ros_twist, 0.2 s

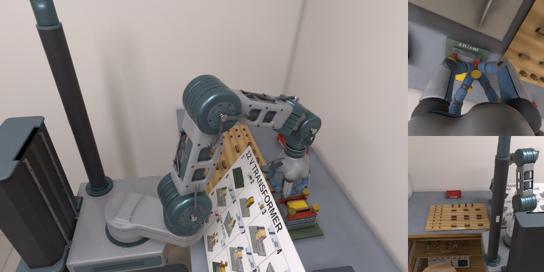R 539 24 121, 3 0 -100, 43 90 1, 21, tips 0 -19 157, 19 0 157, 0 20 157, -20 0 157. Base. Camera 186 -508 764, 13 79 -60, 99 -15 2

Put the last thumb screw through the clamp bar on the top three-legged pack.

twist: {linear: {x: 0.000, y: 0.000, z: -0.024}, angular: {x: 0.00, y: 0.00, z: 0.00}}
gripper: {position: 0.006}
thumb: {thumb_x: 0.000, thumb_y: 0.000, thumb_z: 0.000}
index: {index_x: 0.000, index_y: 0.000, index_z: 0.000}
middle: {middle_x: 0.000, middle_y: 0.000, middle_z: 0.000}
ring: {ring_x: 0.000, ring_y: 0.000, ring_z: 0.000}
cmd_vel: {linear: {x: 0.000, y: 0.000}, angular: {z: 0.00}}
